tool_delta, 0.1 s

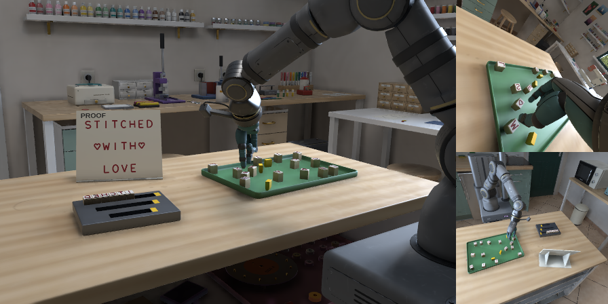R 45 247 989, -1 100 0, 33 1 94, 17, tips 13 19 105, 13 60 106, 5 36 63. Base. Camera 307, 0 22 97, 100 -1 0

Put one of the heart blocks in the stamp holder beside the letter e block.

R492509500500499503499t500499500i500500500m500500499 B500500500
